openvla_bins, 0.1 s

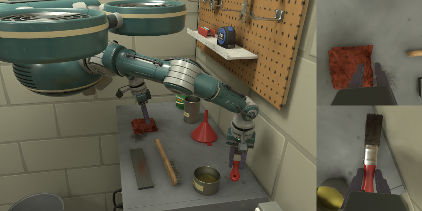R 260 196 899, 5 82 57, 95 14 -28, 23. L -48 63 1165, 22 86 46, 25 41 -88, 22. Camera 615, 0 -90 -43

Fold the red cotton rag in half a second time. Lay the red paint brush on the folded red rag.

128 128 128 128 128 128 1 114 121 136 127 128 127 196
